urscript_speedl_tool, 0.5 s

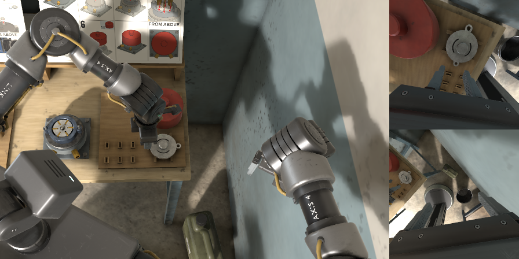R 277 869 291, 0 100 0, 89 0 -45, 110. L -25 1140 508, -1 100 -1, 15 -1 -99, 44. Camera 1210, 9 90 43, 99 -10 0

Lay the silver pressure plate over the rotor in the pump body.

speedl(in_tool([0.000, 0.000, 0.000, 0.00, 0.00, 0.00]), a=5) # right
rq_move(0) # right
speedl(in_tool([0.086, 0.018, 0.022, 0.00, 0.00, 0.00]), a=5) # left
rq_move(154) # left
